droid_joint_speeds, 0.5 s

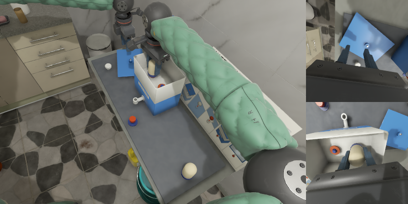R joints 101 14 -96 87 -80 87 -100, 791 131 141, 0 0 -100, 13 99 0, 38. L joints 103 52 -105 94 97 -84 26, 836 357 87, 0 0 -100, -26 -97 0, 42. Torso joints 445. Camera 410 -225 664, 42 38 -82, 72 -69 5

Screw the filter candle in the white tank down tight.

[0.08, -0.01, -0.12, 0.00, 0.08, -0.10, 1.91, 0.74, 0.00, 0.00, 0.00, -0.01, 0.00, 0.00, 0.00, 0.62, 0.000]
